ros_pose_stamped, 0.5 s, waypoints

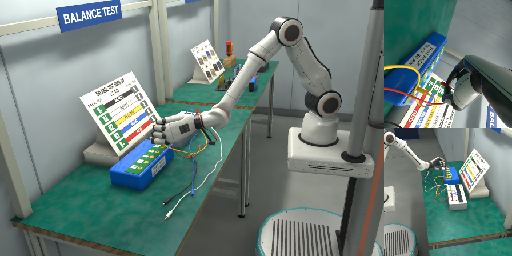R 745 245 159, 91 -34 -23, 34 94 -2, 0, tips 24 52 155, 26 77 157, 9 64 89, -15 61 79, -32 60 72. Base. Camera 229 1411 756, 26 -87 -42, -96 -26 -5
pose: {position: {x: 0.7448, y: 0.2451, z: 0.1588}, orientation: {x: 0.129, y: 0.772, z: -0.115, w: 0.612}}
gripper: {position: 0.0000}
thumb: {thumb_x: 0.0244, thumb_y: 0.0525, thumb_z: 0.1549}
index: {index_x: 0.0261, index_y: 0.0773, index_z: 0.1572}
middle: {middle_x: 0.0094, middle_y: 0.0645, middle_z: 0.0886}
ring: {ring_x: -0.0148, ring_y: 0.0615, ring_z: 0.0793}
little: {little_x: -0.0316, little_y: 0.0596, little_z: 0.0717}
base: {forward: 0.0000, left: 0.0000, turn_left: 0.000}

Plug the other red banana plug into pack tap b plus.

pose: {position: {x: 0.7435, y: 0.2457, z: 0.1205}, orientation: {x: 0.125, y: 0.769, z: -0.119, w: 0.615}}
gripper: {position: 0.0005}
thumb: {thumb_x: 0.0254, thumb_y: 0.0595, thumb_z: 0.1509}
index: {index_x: 0.0271, index_y: 0.0703, index_z: 0.1531}
ring: {ring_x: -0.0150, ring_y: 0.0617, ring_z: 0.0792}
little: {little_x: -0.0313, little_y: 0.0596, little_z: 0.0714}
base: {forward: 0.0001, left: 0.0001, turn_left: 0.000}
